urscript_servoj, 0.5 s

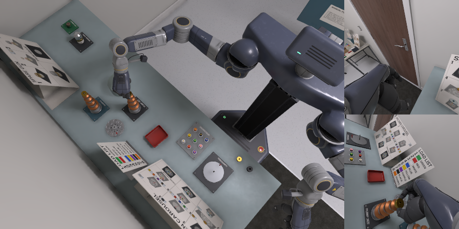R joints 79 87 -75 59 113 -85 -64, 472 -508 211, -1 0 -100, 71 70 -1, 7, tips 10 31 123, 17 63 125, 6 43 67, -10 40 60, -21 39 54. L joints 66 95 -57 120 67 -111 106, 442 289 325, 29 -18 -94, -54 -84 0, 32, tips 16 -14 124, 15 -79 125, 6 -43 74, -10 -40 66, -21 -39 59. Torso joints 599. Base. Camera 671 -17 1300, -23 -24 -94, -71 70 0
servoj([1.3735, 1.5206, -1.3132, 1.0231, 1.9724, -1.4857, -1.1209]) # right
rq_move(236) # right
set_thumb([0.010, 0.031, 0.123]) # right
set_index([0.017, 0.063, 0.125]) # right
set_middle([0.006, 0.043, 0.067]) # right
set_ring([-0.010, 0.040, 0.060]) # right
set_little([-0.021, 0.039, 0.054]) # right
servoj([1.1441, 1.6496, -0.9940, 2.0980, 1.1661, -1.9371, 1.8550]) # left
rq_move(169) # left
set_thumb([0.016, -0.014, 0.124]) # left
set_index([0.015, -0.079, 0.125]) # left
set_middle([0.006, -0.043, 0.074]) # left
set_ring([-0.010, -0.040, 0.066]) # left
set_little([-0.021, -0.039, 0.059]) # left
set_torso([0.599])
set_base([0.000, 0.000, 0.0000])

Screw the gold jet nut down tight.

servoj([1.5863, 1.6260, -1.5022, 1.5275, 1.5602, -0.9963, 0.1107]) # right
rq_move(255) # right
set_thumb([0.020, 0.046, 0.119]) # right
set_index([0.017, 0.050, 0.121]) # right
set_middle([0.006, 0.044, 0.063]) # right
set_ring([-0.010, 0.042, 0.056]) # right
set_little([-0.021, 0.041, 0.052]) # right
servoj([1.1452, 1.6391, -1.0110, 2.1013, 1.1516, -1.9266, 1.8565]) # left
set_torso([0.603])
set_base([0.000, 0.000, -0.0002])
